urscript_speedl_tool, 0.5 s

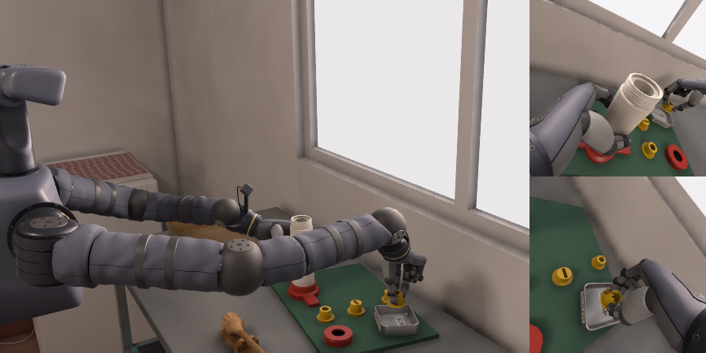R 251 635 1171, -1 100 0, 53 0 85, 19, tips 15 29 124, 24 62 125, 6 62 125, -10 42 56, -22 42 51. L 64 609 1334, 50 50 -71, -82 0 -58, 44, tips 15 -15 124, 24 -72 125, 6 -75 125, -10 -43 56, -22 -42 51. Base. Camera 725, -1 29 96, 100 5 0

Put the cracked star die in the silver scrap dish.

speedl(in_tool([0.000, -0.008, 0.043, 0.00, -0.02, 0.00]), a=5) # right
rq_move(245) # right
set_thumb([0.000, 0.000, 0.000]) # right
set_index([0.000, 0.000, 0.000]) # right
set_middle([0.000, 0.000, 0.000]) # right
set_ring([0.000, 0.000, 0.000]) # right
set_little([0.000, 0.000, 0.000]) # right
speedl(in_tool([0.000, 0.000, 0.000, 0.00, 0.00, 0.00]), a=5) # left
rq_move(178) # left
set_thumb([0.000, 0.000, 0.000]) # left
set_index([0.000, 0.000, 0.000]) # left
set_middle([0.000, 0.000, 0.000]) # left
set_ring([0.000, 0.000, 0.000]) # left
set_little([0.000, 0.000, 0.000]) # left
set_base([0.000, 0.000, 0.000])
